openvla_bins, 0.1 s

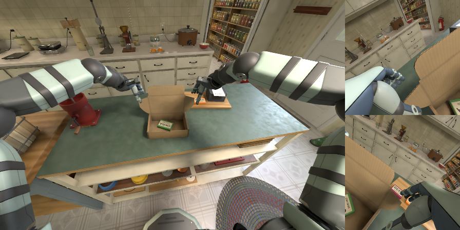R 112 -92 563, -33 68 65, -7 -71 70, 75, tips 13 -8 104, 18 79 107, 4 81 105, -11 82 102. L -162 -96 592, 34 64 69, 7 72 -70, 62, tips 13 -2 104, 18 -76 105, 4 -77 105, -10 -77 102. Base. Camera 545, 0 -71 -71

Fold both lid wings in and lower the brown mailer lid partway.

127 124 136 128 128 128 227 128 129 128 128 130 128 128 127 128 128 127 128 129 129 129 128 127 127 165 128 127 128 128 129 128 128 129 128 128 129 128 128 128 128
